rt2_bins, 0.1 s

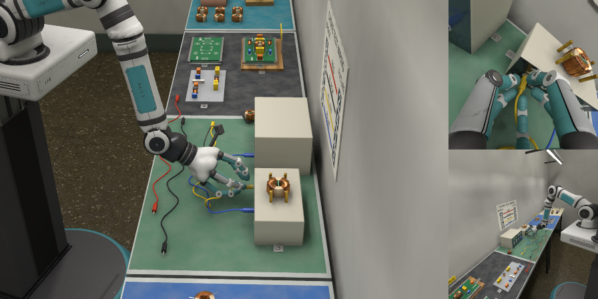R 712 -28 56, 80 26 -54, 13 -96 -26, 27, tips 0 -21 147, 21 -7 147, 13 17 147, -14 17 145, -20 -6 146. Base. Camera 1148 -1272 1037, -30 78 -55, 94 35 -1

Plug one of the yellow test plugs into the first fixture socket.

0 128 128 126 130 127 130 209 128 128 128 128 128 128 128 128 128 128 128 128 128 128 128 128 128 128
